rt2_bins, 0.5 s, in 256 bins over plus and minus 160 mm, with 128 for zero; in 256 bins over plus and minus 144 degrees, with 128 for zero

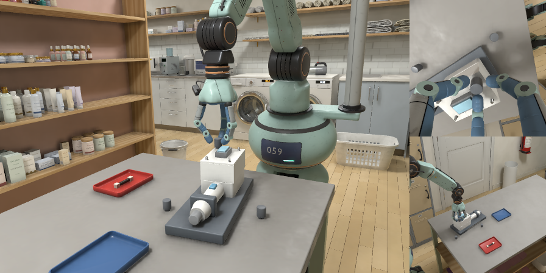R 430 -59 937, 1 0 -100, -59 81 0, 28, tips 0 -22 146, 19 11 146, -19 11 146. Base. Camera 1119 284 1145, -84 -47 -26, -48 88 -3

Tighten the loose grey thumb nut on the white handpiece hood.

0 128 128 127 128 128 151 226 128 131 128 124 126 127 133 126 127 128 128 128
